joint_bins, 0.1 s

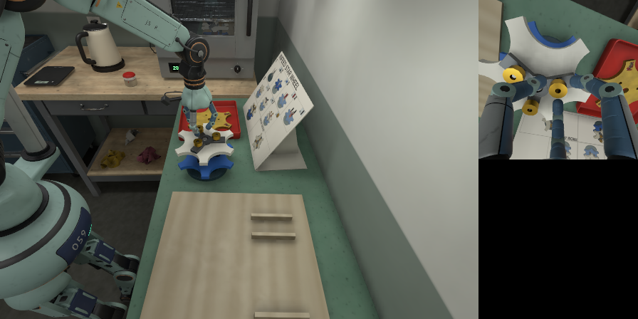R joints -36 27 96 -4 54 -43, 419 299 148, 0 -1 -100, 15 99 -1, 40, tips 0 -28 147, 24 14 146, -25 14 147. Torso joints 315. Base. Camera 539 -347 631, 2 72 -70, 100 0 3

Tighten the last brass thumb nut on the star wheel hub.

128 128 128 128 127 84 72 128 128 128 128 128 128 128 128 128 128 128 128 128
